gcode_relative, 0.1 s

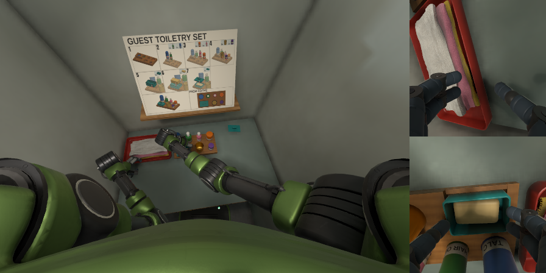R 483 151 863, 10 2 -99, -14 99 1, 74, tips 0 -46 145, 12 45 147, -12 45 147. L 361 417 893, 51 -15 -85, -82 23 -53, 43, tips 0 31 146, 12 -29 146, -12 -30 147. Base. Head 0 60. Camera 100 3 1711, 50 0 -87, 0 -100 0

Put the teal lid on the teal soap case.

T1 G91 G1 X-3.2 Y-0.2 Z2.7 A0.0 B0.0 C0.0 S74.9
T2 G91 G1 X0.0 Y0.0 Z0.0 A0.0 B0.0 C0.0 S43.7
